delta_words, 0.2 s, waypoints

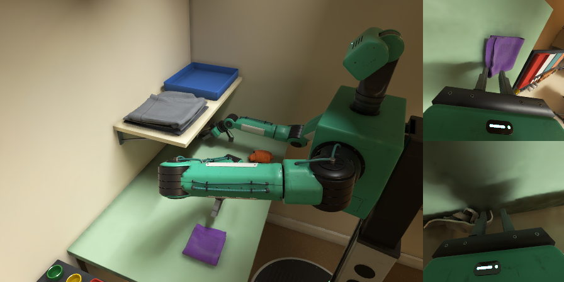R -18 917 1393, -69 67 27, -38 -1 -93, 32. L 28 864 751, -32 80 -51, -26 -59 -76, 26. Base. Camera 953, 1 56 83, 100 -2 0

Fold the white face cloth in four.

R left 17 down 6 away 10 tipaway 0 L right 0 B500500500
